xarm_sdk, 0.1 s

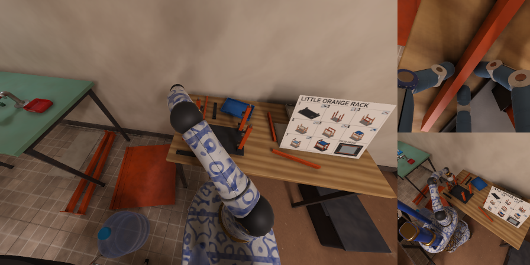R 555 261 779, -1 -14 -99, -8 -99 14, 28, tips 0 -21 147, 19 11 146, -19 11 146. Base. Camera 13 156 1445, 58 4 -81, 7 -100 0
arm.set_servo_cartesian([554.8, 261.5, 779.4, 172.0, -0.3, -4.8])
arm.set_gripper_position(166)
arm.move_thumb(0.0, -21.2, 146.7)
arm.move_index(19.1, 11.2, 146.4)
arm.move_middle(-19.2, 11.1, 146.5)
base.move(0.0, 0.0, 0.0)

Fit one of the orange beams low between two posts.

arm.set_servo_cartesian([554.8, 261.6, 779.5, 172.0, -0.3, -4.8])
arm.set_gripper_position(117)
arm.move_thumb(0.0, -16.2, 146.7)
arm.move_index(15.1, 9.3, 146.4)
arm.move_middle(-15.2, 9.1, 146.5)
base.move(0.0, 0.1, 0.0)
